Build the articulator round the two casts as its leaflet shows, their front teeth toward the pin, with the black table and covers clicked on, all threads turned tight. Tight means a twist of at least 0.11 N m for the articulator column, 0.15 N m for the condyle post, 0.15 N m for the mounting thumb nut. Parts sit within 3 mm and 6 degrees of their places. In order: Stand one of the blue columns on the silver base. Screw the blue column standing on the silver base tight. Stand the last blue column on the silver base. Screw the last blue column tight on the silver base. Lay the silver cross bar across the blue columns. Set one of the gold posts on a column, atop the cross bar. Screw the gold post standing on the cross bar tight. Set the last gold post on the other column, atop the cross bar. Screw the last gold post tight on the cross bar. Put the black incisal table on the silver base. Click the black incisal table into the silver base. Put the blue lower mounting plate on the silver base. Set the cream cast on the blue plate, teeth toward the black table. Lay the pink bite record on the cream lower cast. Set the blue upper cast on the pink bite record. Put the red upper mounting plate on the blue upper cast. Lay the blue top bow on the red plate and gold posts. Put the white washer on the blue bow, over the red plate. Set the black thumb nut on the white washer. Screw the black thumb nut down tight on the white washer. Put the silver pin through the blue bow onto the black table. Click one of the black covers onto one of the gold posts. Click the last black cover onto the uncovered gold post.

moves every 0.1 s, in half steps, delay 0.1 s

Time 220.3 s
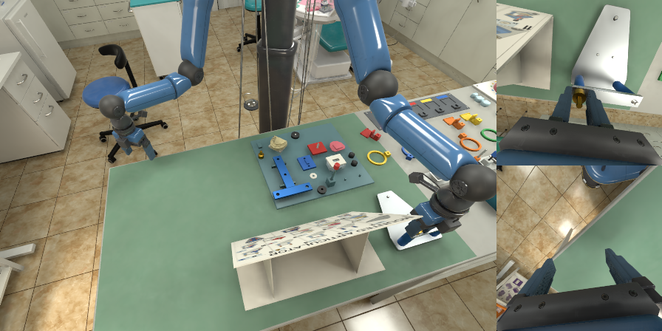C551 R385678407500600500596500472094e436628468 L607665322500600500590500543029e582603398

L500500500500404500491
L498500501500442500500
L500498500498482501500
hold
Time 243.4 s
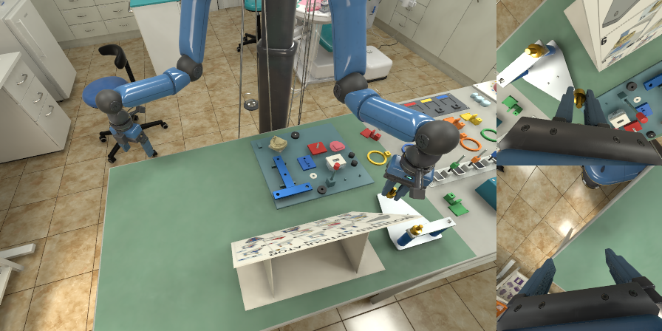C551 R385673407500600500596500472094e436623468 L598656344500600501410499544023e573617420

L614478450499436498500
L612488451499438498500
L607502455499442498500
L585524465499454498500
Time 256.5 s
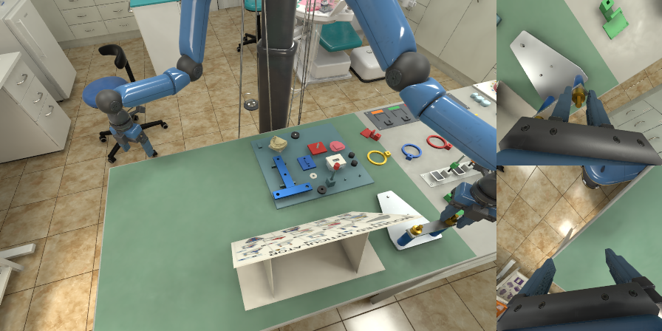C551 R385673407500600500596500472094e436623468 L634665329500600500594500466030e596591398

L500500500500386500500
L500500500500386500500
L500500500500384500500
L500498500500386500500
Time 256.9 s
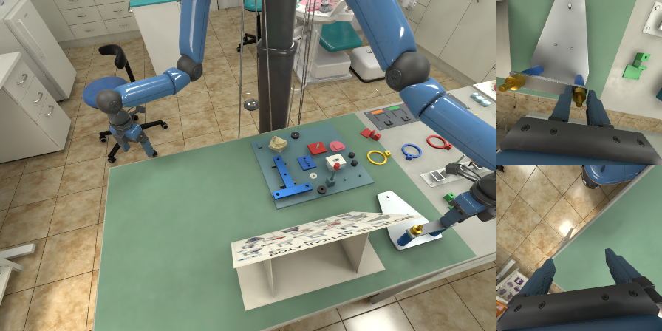C551 R385673407500600500596500472094e436623468 L634665329500600500586500551030e596591398

L500498500500386500500
L500500500500384500500
L500500500500386500500
L500500500500386500500
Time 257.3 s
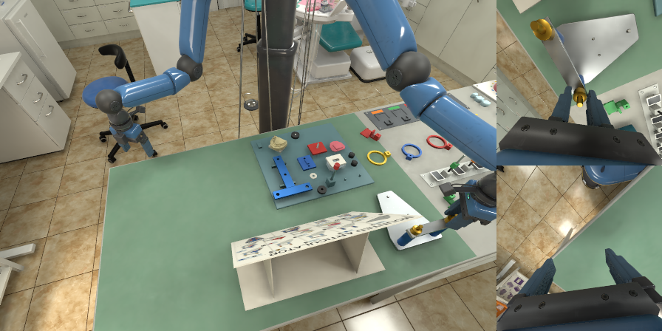C551 R385673407500600500596500472094e436623468 L634665329500600500515500599030e596591398

L500500500500384500500
L500498500500384500500
L500498500499386498500
L501500502499386498500
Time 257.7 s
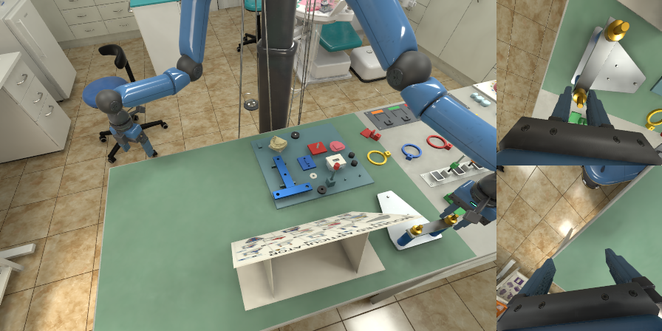C551 R385673407500600500596500472094e436623468 L634665329500600500432500574030e596591398

L501500502500386500500
L500500500500386500500
L500500500500392500490
L500500500500434500500
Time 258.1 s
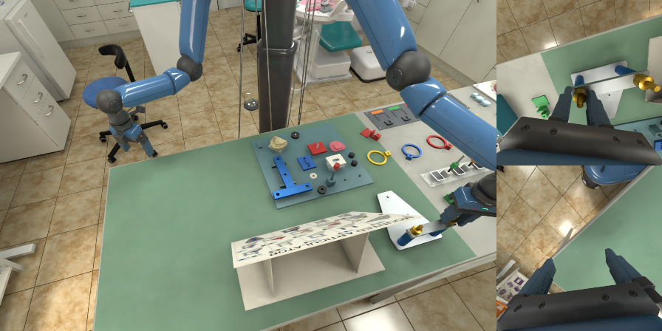C551 R385673407500600500596500472094e436623468 L634665329500600500400500496030e596591398

L500498500500478500500
hold
hold
hold
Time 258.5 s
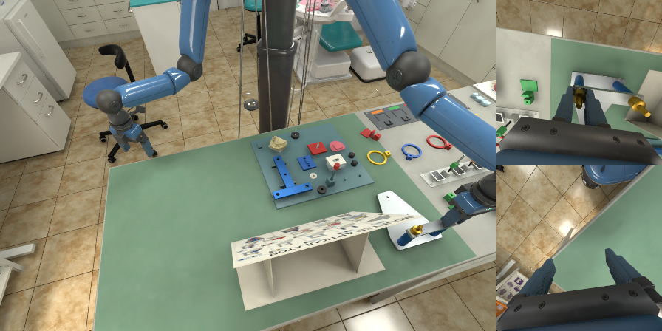C551 R385673407500600500596500472094e436623468 L634665329500600500403500476023e596591398

L501498502500500500495
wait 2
L500498500500550500500
L500498500500598500500
L501498502500614500500
L501498502500614500500
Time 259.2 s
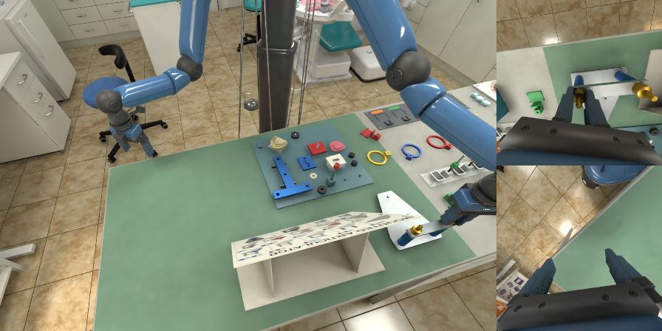C551 R385673407500600500596500472094e436623468 L634665329500600500403500524023e596591398

L501498502500614500500
L501498502500616500500
L503498501500616500500
L503498501500614500500
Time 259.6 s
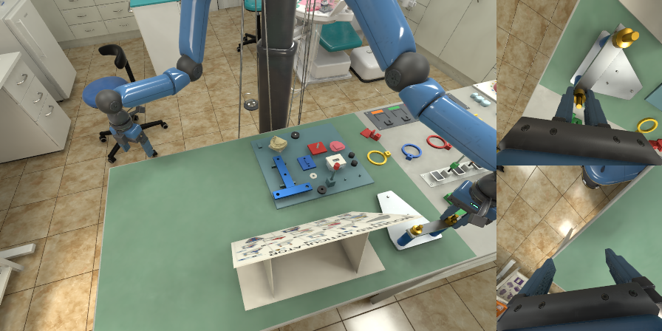C551 R385673407500600500596500472094e436623468 L634666329500600500448500585023e596592398

L503498501500614500500
L503498501500614500500
L504498499500614500500
L504498499500616500500
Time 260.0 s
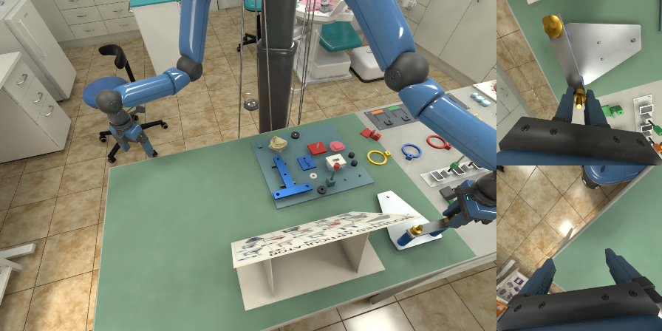C551 R385673407500600500596500472094e436623468 L634666329500600500532500595023e596592398

L504500499500616500500
L503500498500614500500
L503500498498614501500
L503500498497616499500
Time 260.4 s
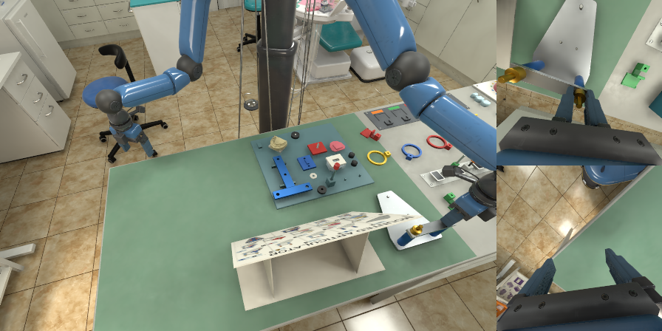C551 R385673407500600500596500472094e436623468 L634666330500600501597500524023e597591398

L503498498499616498500
L503498498500614500500
L501500497500614500500
L501498497499616498500
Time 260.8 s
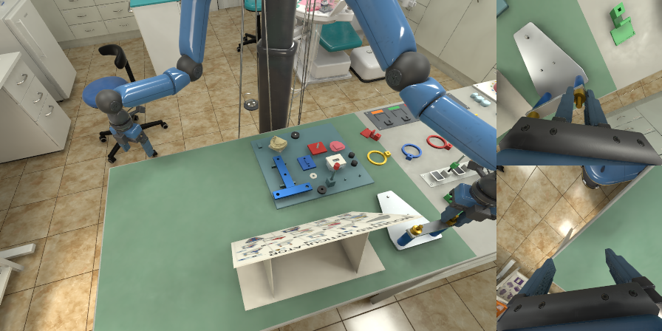C551 R385673407500600500596500472094e436623468 L634666330500600501580501440023e597591398

L501498497497616499500
L501500497498614501500
L501500497500614500500
L499500498499616498500
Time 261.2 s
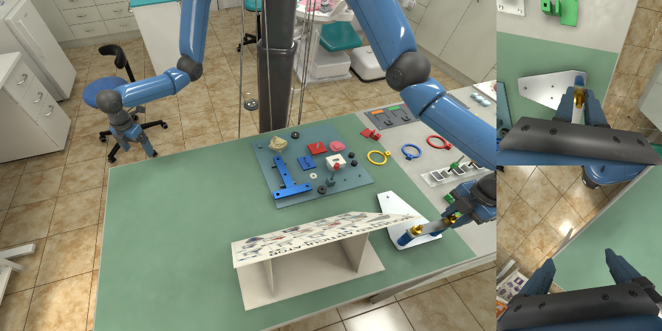C551 R385673407500600500596500472094e436623468 L634666329500600500504500400023e597591398

L499500498500616500500
L500500500500606500510
L500500500498566501506
hold
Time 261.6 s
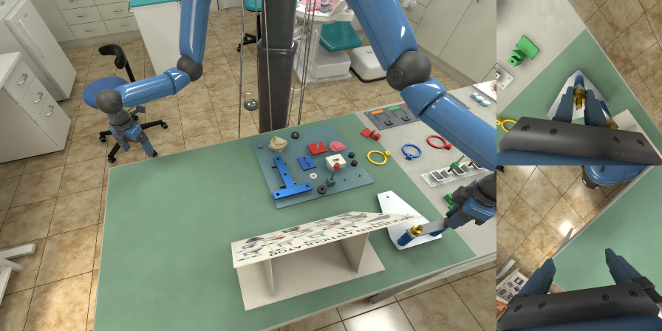C551 R385673407500600500596500472094e436623468 L634666329500600500431500428023e596591398

hold
L500498500500500500500
hold
L500500500500492500500
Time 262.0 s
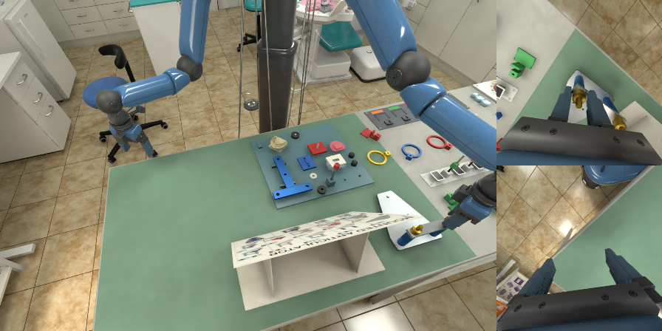C551 R385673407500600500596500472094e436623468 L634666329500600500428500431029e596591398

L500500500500450500500
L501500502500406500500
L501500502500390500500
L499500503500386500500
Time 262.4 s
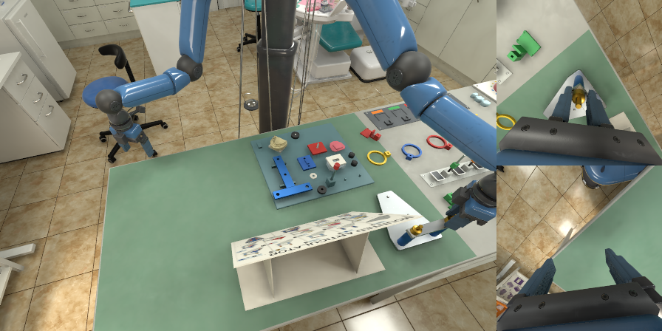C551 R385673407500600500596500472094e436623468 L634666329500600500468500405029e597591398

L498498501500384500500
L500498500500386500500
L500500500500386500500
L500500500500384500500
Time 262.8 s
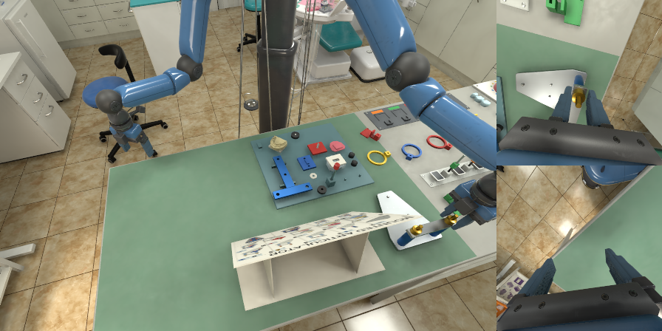C551 R385673407500600500596500472094e436623468 L634666329500600500553500415029e596591398

L498500501500384500500
L498498501500386500500
L499500503501386502500
L501500502500386500500
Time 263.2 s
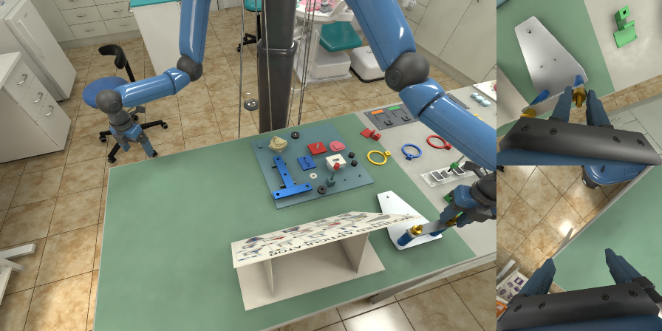C551 R385673407500600500596500472094e436623468 L634666329500600500599500487029e596591398

L500498500500386500500
L500498500500384500500
L500498500500384500500
L500500500500394500490
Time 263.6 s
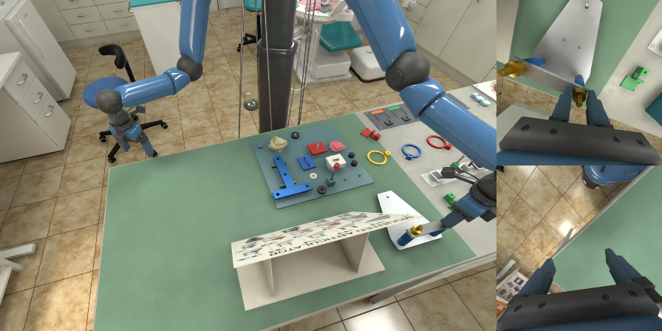C551 R385673407500600500596500472094e436623468 L634666329500600500580500560029e596591398

L500500500500434500500
hold
hold
hold
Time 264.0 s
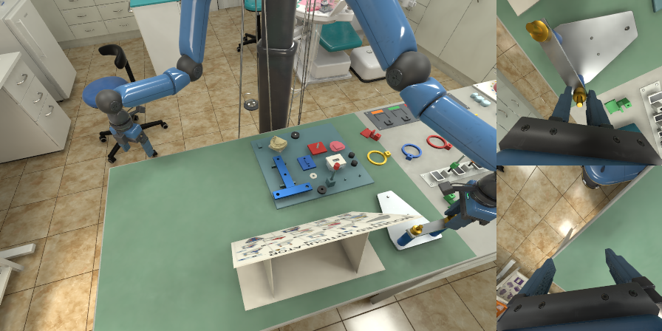C551 R385673407500600500596500472094e436623468 L634666329500600500539500592029e596591398

hold
L500500500500508500500
L500500500500546500496
L500500500498586501500
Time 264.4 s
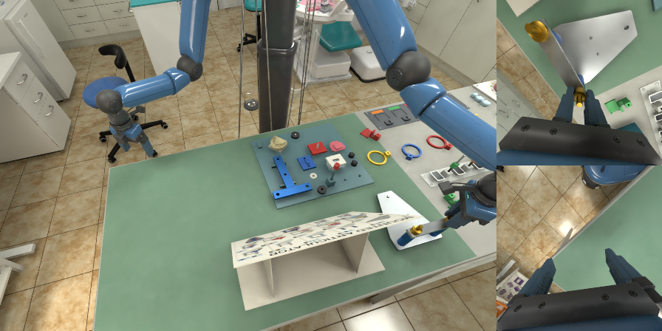C551 R385673407500600500596500472094e436623468 L634666329500600500546500589023e596591398

L500500500500602500500
L501500502500606500500
L501500502500606500500
L501500502500606500500
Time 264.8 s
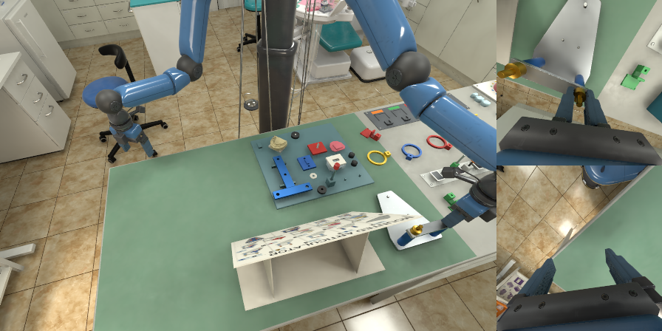C551 R385673407500600500596500472094e436623468 L634666329500600500595500530023e596591398

L501500502500606500500
L501500502500606500500
L503500501500608500500
L503500501500608500500
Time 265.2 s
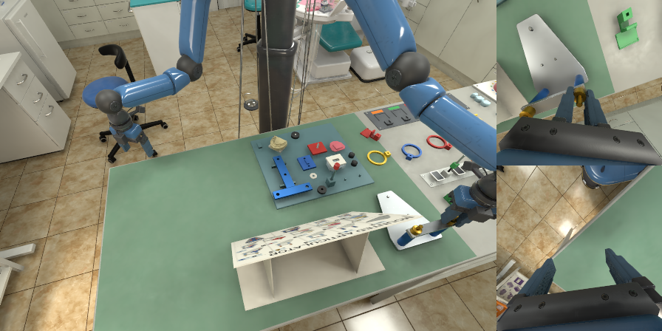C551 R385673407500600500596500472094e436623468 L634666329500600500587500451023e596591398

L503500501500606500500
L502500499500608500500
L502500499500608500500
L502500499500600500500
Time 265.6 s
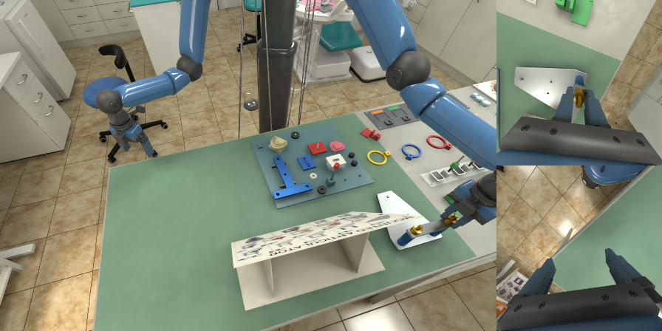C551 R385673407500600500596500472094e436623468 L634666329500600500523500403024e597591398

L502500499500562500500
L500500500500522500500
hold
hold
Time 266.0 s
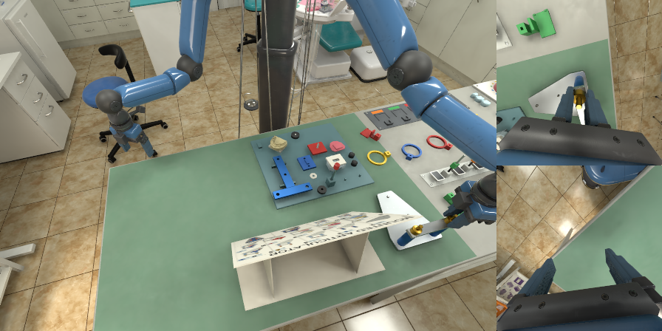C551 R385673407500600500596500472094e436623468 L634666329500600500486500401023e597590398

hold
hold
L497500499
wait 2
L497500499500524500500
L497500499500542500500
L497500499498530501500
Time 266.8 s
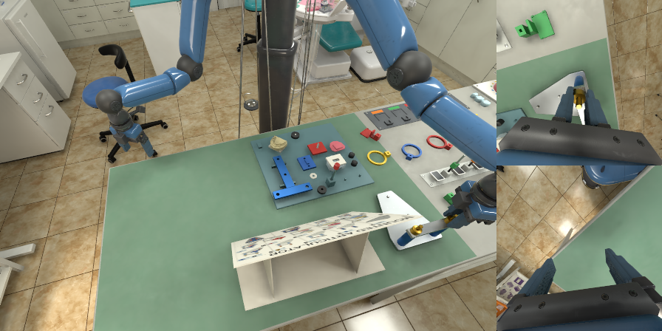C551 R385673407500600500596500472094e436623468 L634666329500600501474501403024e596591398

L500500500498512501500
hold
hold
L500500500500522500500
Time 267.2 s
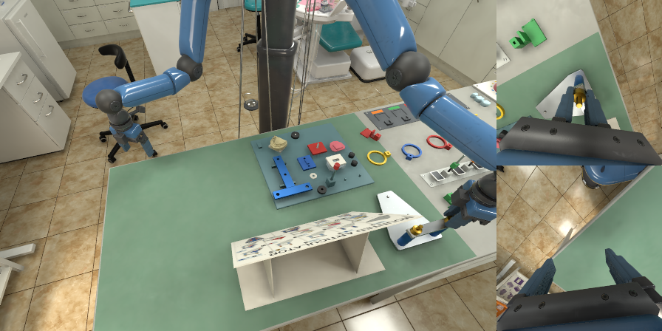C551 R385673407500600500596500472094e436623468 L634666329500600500465500406023e596591398

L500500500500542500500
L499500498500530500500
hold
L502500499
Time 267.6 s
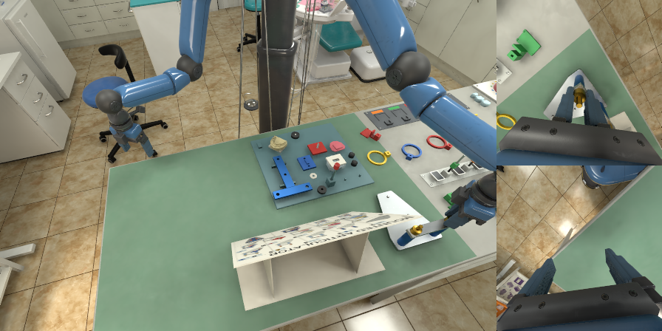C551 R385673407500600500596500472094e436623468 L634666329500600500447500415023e596591398

hold
L502500499499502498510
L502500499499502498509
L502500499500500500500
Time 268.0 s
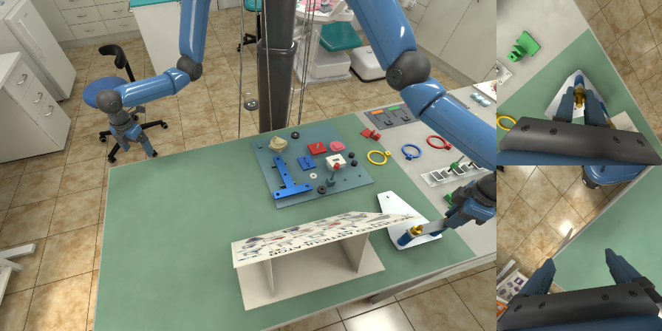C551 R385673407500600500596500472094e436623468 L634666329500600500446500416023e596591398

L500500500
L500496500
L498478501
L498458501
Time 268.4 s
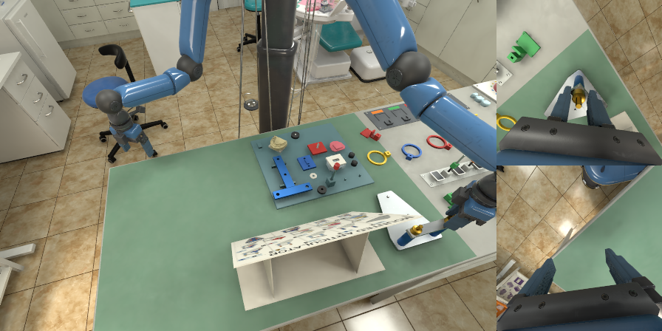C551 R385673407500600500596500472094e436623468 L634665329500600500447500415032e596592398

L498452501
L501454502
L501472502
hold
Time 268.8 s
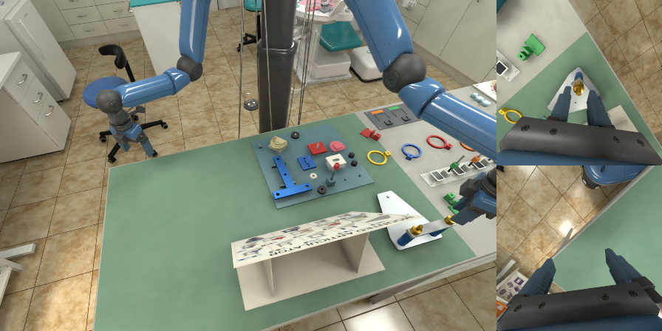C551 R385673407500600500596500472094e436623468 L634655329500600500447500415032e596593399

hold
hold
hold
B497501505
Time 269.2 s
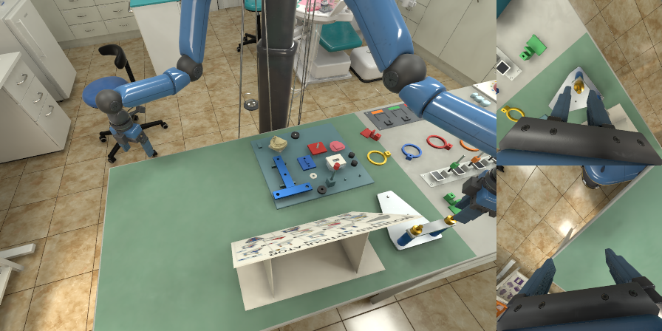C551 R385673407500600500596500472094e436623468 L634655329500600500447500415032e596593399

B490504519
B482508536
B478510544
B479509540
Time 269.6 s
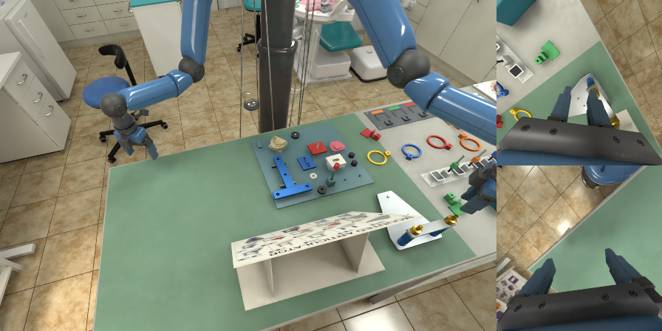C551 R395674401501600500598499480094e444623466 L649655343501600501453501412032e609593413

B486506526
hold
hold
hold
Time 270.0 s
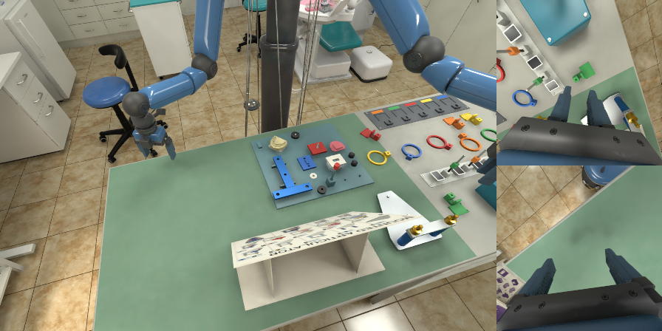C551 R407671400499600500599501486094e448623466 L665655358499600499459499409032e616593421

hold
hold
hold
hold
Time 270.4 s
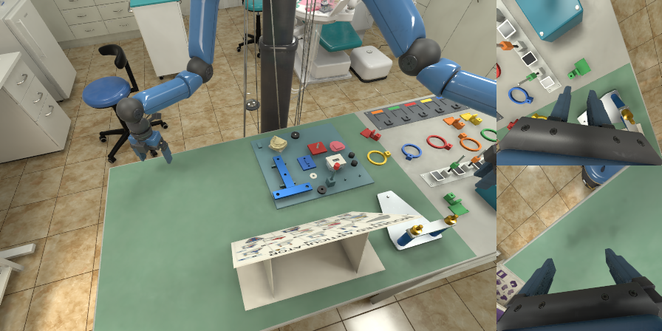C551 R405673398500600500599500486094e448623466 L662655356500600500459500409032e615593420

hold
hold
hold
L490500502499500498517
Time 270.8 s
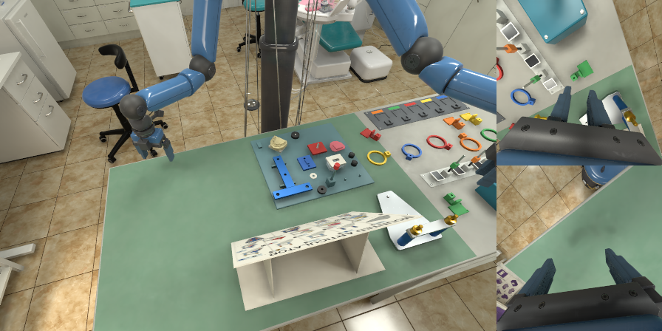C551 R406673398500600500599500486094e448623466 L663655356500600500459500409032e615593420

L481500511494500499500
L458500520491500497500
L435500526488500496500
L414500533485500496500
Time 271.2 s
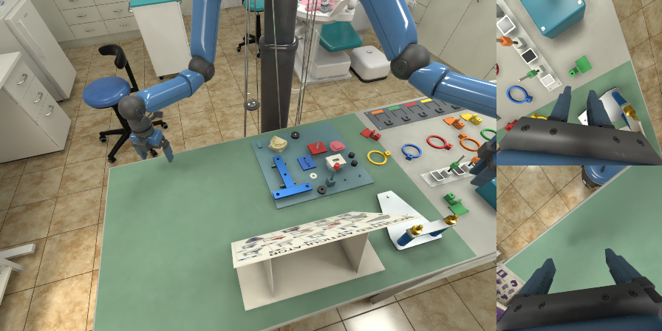C551 R406673398500600500599500486094e448623466 L658655358502600496459497409037e610601425

L398498542484500494500
L389500548484500494500
L387500552485500496500
L388500556488500496500
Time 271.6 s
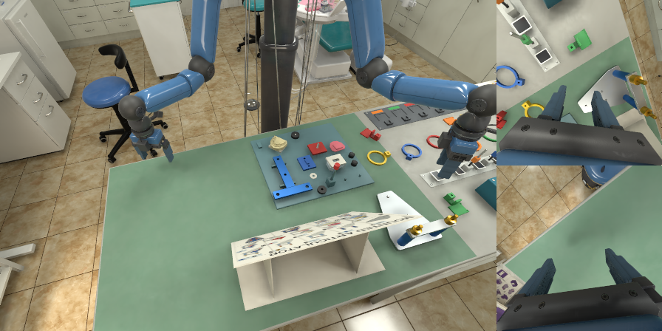C551 R406673398500600500599500486094e448623466 L633655368507598482459487410049e589622447

L389502560491500497500
L391502564492500498500
L390502566494500499500
L391502568
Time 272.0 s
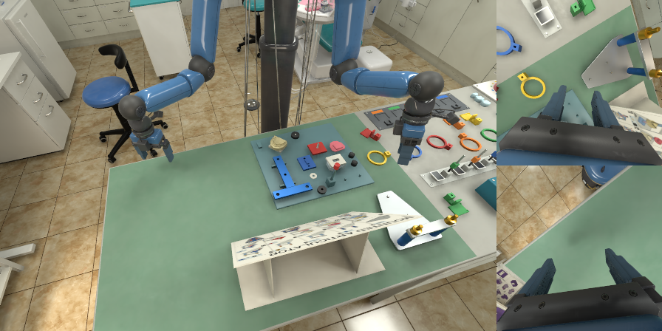C551 R406673398500600500599500486094e448623466 L609655382510596475458481411049e576628468

L393500570
L393502574
L398502578505500504500
L399502580508500504500
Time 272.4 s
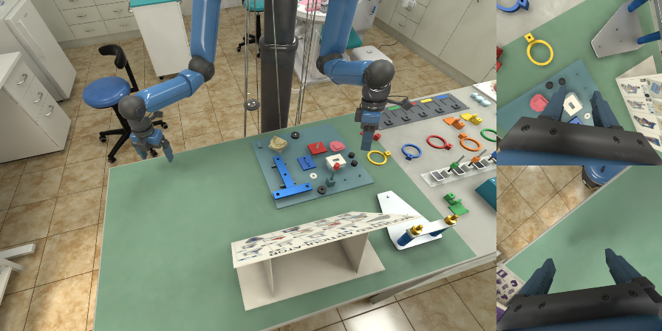C551 R406673398500600500599500486094e448623466 L585655397510596475458481411049e571629488

L399502582511500505500
L400512587513500505500
L401532588515500507500
L403552592517500507500
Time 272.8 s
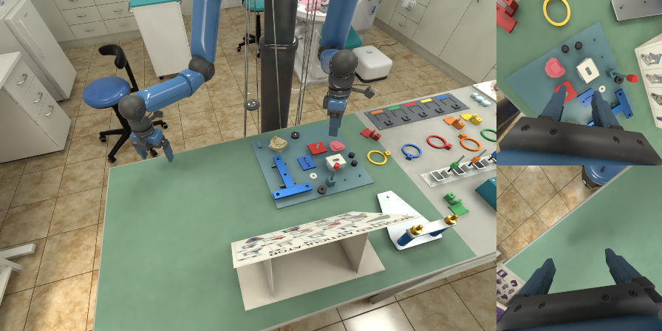C551 R406673398500600500599500486094e448623466 L562657416507598483459487410049e579626500

L407572594520500508500
L417582587520500508500
L436584569517500507500
L459572546512500506500
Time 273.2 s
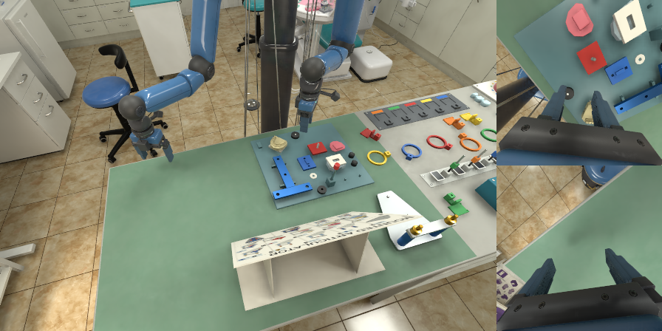C551 R406673399500600500599500486094e448623466 L545670433504600494459496409049e588625501

L480548524506500505500
L491526508
hold
L500502500
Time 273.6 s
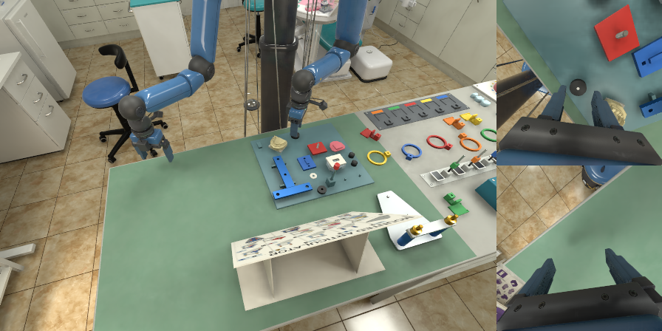C551 R406673398500600500599500486094e448623466 L539682439501600500459500409049e591624501

hold
hold
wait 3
L503500501
hold
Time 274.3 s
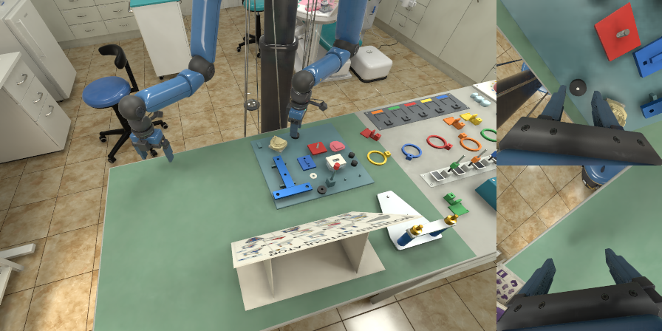C551 R406673398500600500599500486094e448623466 L539682439500600500459500409049e591624501

L500500500
hold
L500502500
L501520502
L502540503
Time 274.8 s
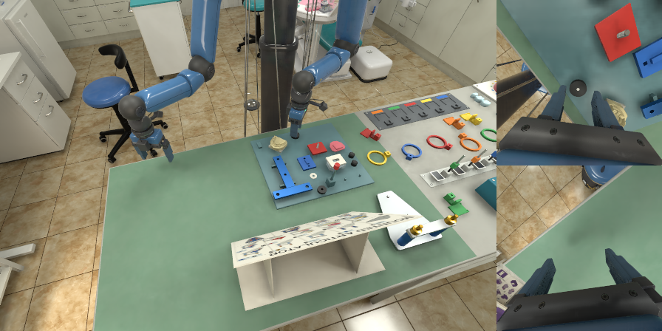C551 R406673398500600500599500486094e448623466 L539682439500600500459500409049e591624501

L502534503500502500500
L503516501
L500506500
hold
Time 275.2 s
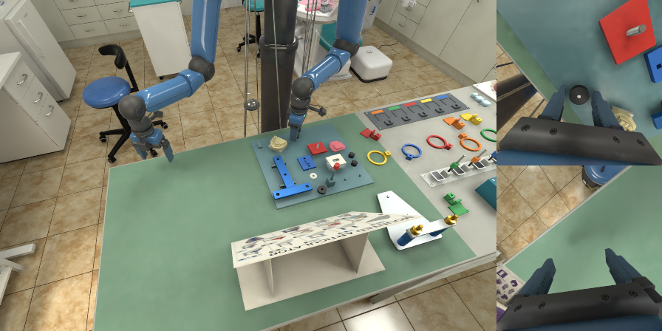C551 R406673398500600500599500486094e448623466 L540689440500600500459500409049e591624501

hold
L500498500500500500477
hold
hold
hold
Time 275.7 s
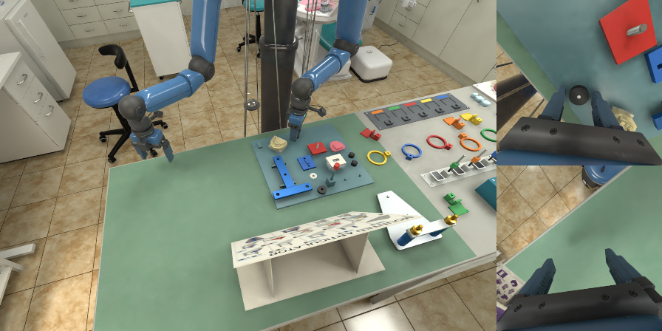C551 R406673398500600500599500486094e448623466 L540689440500600500459500409040e591624501

hold
hold
hold
L501496502
L501488502
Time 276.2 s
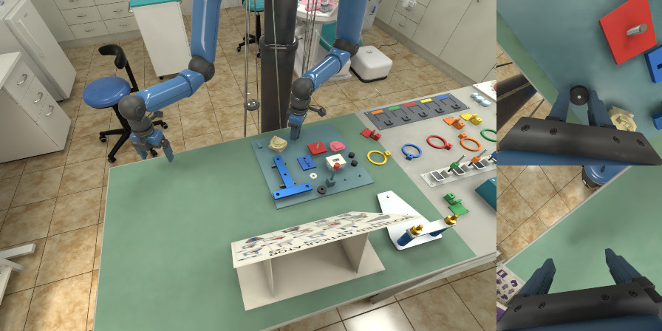C551 R406673398500600500599500486094e448623466 L540689440500600500459500409035e591624501

L500474500
L500464500
L500474500
hold
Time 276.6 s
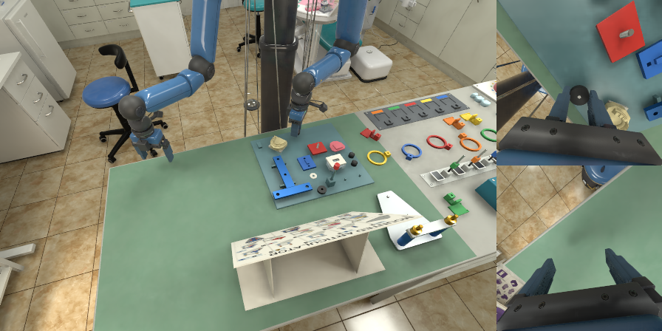C551 R406673398500600500599500486094e448623466 L540682440500600500459500409035e591624501

hold
hold
L507484493
L516470481
L536474458
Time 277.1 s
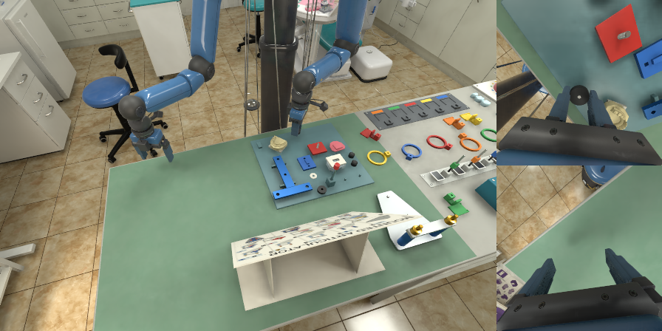C551 R406673398500600500599500486094e448623466 L541680439500600500458500409035e589624502

L558482433
L573490415
L581498407
L585500405
